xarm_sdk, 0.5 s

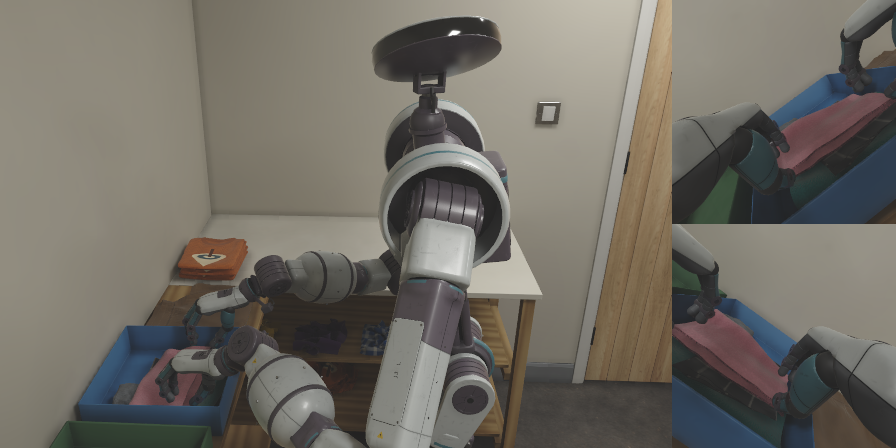R 580 -66 881, 34 6 -94, 92 17 35, 31, tips 21 33 153, 30 84 155, 6 83 154. L 566 147 872, 34 -4 -94, -94 10 -34, 30, tips 21 -33 153, 30 -83 155, 6 -83 154. Base. Camera 104 1262 1815, 9 -91 -41, -100 -9 0
right.set_servo_cartesian([579.6, -66.2, 881.1, 159.7, 0.4, 100.3])
right.set_gripper_position(218)
right.move_thumb(21.4, 32.5, 153.3)
right.move_index(30.1, 83.6, 155.0)
right.move_middle(6.1, 83.3, 154.4)
left.set_servo_cartesian([566.0, 146.9, 871.9, -160.1, 0.0, -96.0])
left.set_gripper_position(215)
left.move_thumb(21.4, -32.8, 153.1)
left.move_index(29.7, -83.2, 154.5)
left.move_middle(5.9, -83.3, 154.2)
base.move(0.0, 0.0, 0.0)

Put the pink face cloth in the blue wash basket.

right.set_servo_cartesian([565.3, -66.8, 887.1, 167.3, 0.2, 100.3])
right.set_gripper_position(217)
right.move_thumb(21.4, 32.8, 153.5)
right.move_index(30.0, 83.5, 155.0)
right.move_middle(6.1, 83.1, 154.4)
left.set_servo_cartesian([551.0, 146.2, 878.3, -167.5, -0.1, -96.0])
left.set_gripper_position(216)
left.move_thumb(21.3, -32.0, 152.9)
left.move_index(29.6, -83.7, 154.5)
left.move_middle(5.8, -83.6, 154.2)
base.move(0.1, -0.1, 0.0)
